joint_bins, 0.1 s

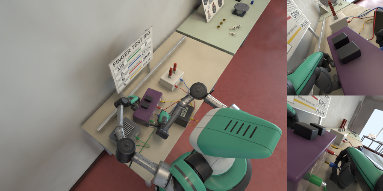R joints 108 -2 -119 101 -120 112 -12, 473 -3 34, 44 -14 -89, 45 -82 35, 1, tips 18 34 106, 19 57 108, 7 45 63, -10 43 56, -22 42 51. L joints 109 30 -114 64 -40 50 136, 627 86 60, -14 -9 -99, -48 88 -1, 12, tips 17 -28 106, 17 -66 108, 7 -44 74, -10 -40 66, -21 -39 60. Torso joints 192. Base. Camera 73 375 1185, 45 -29 -85, -60 -80 -5

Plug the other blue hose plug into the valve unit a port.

126 129 130 126 124 129 124 0 128 128 128 128 128 128 128 128 128 128 128 128 128 128 128 128 128 128 128 128 128 128 31 128 128 128 128 128 128 128 128 128 128 128 128 128 128 128 128 128 128 128
